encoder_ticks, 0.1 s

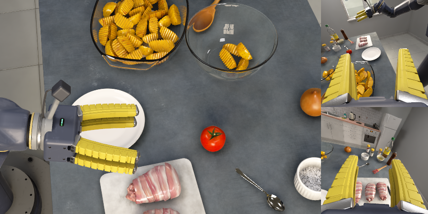R joints 13 73 -5 141 39 -79 -103, 555 -450 313, 97 -13 -18, -10 -98 17, 83. L joints 33 27 -7 121 -102 101 -66, 457 105 272, -8 -97 -21, -99 10 -6, 110. Camera 536 -906 1076, 8 56 -83, 99 -15 -1
2201,2877,1988,3654,2490,1150,875,83,2419,2360,1969,3430,882,3196,1297,110

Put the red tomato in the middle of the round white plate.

2309,2802,1908,3626,2577,1056,845,83,2419,2360,1969,3428,882,3195,1296,110
